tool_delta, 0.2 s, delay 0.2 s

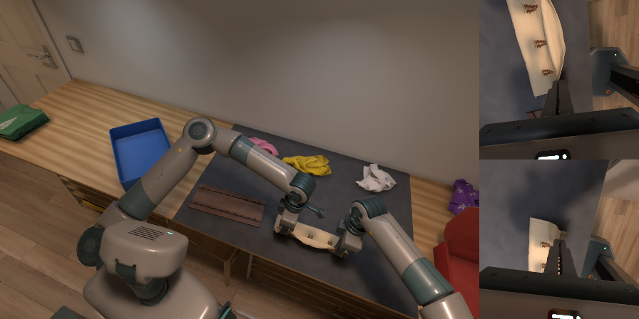R 367 849 361, 0 100 0, -40 0 -92, 3. L 192 850 435, -1 100 1, -40 0 -92, 3. Base. Camera 1820, 3 74 67, 100 -3 0

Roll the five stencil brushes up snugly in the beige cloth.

R500471452500500500502 L500471452500500500502
